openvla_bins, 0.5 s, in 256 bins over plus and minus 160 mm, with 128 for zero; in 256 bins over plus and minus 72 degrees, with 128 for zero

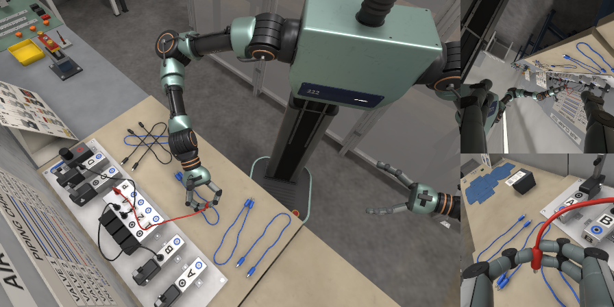R -74 181 824, 31 93 22, -95 29 12, 6, tips 0 -13 128, 12 10 130, -12 10 131. L 458 108 782, -84 -20 50, -31 94 -14, 126, tips 0 75 145, 12 -74 147, -12 -74 147. Base. Camera 1780, 2 -51 -86

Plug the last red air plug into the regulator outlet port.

60 138 90 88 126 154 0 128 128 128 128 128 128 128 128 128 128 128 128 128 128 128 255 128 128 128 128 128 128 128 128 128 128 128 128
